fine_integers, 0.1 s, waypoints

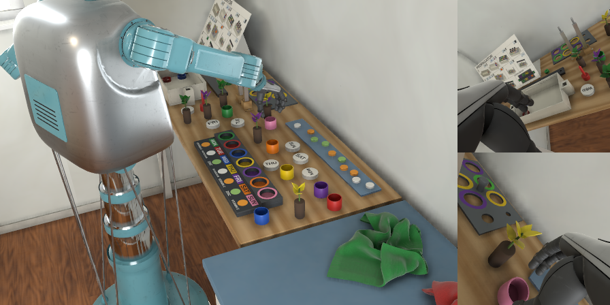R 595 -88 65, 0 0 -100, 99 -17 0, 52, tips 15 14 124, 21 80 125, 4 80 125. L 311 387 276, 0 0 -100, -100 0 0, 96, tips 15 12 123, 21 -106 124, 4 -106 125. Base. Camera -688 -1311 983, 56 64 -52, 72 -69 -8
59491,-8845,6478,-23996,-20194,-2,5181,1507,1363,12421,2109,8041,12517,419,8047,12507,31053,38749,27591,22201,-22218,0,9600,1514,1196,12310,2121,-10565,12424,411,-10619,12530,0,0,0

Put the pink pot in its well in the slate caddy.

59476,-8825,4584,-23905,-20353,-59,4861,1507,1663,12421,2109,7741,12517,419,7747,12507,31052,38751,27585,22201,-22215,1,9600,1514,1196,12310,2121,-10565,12424,411,-10619,12530,0,26,9
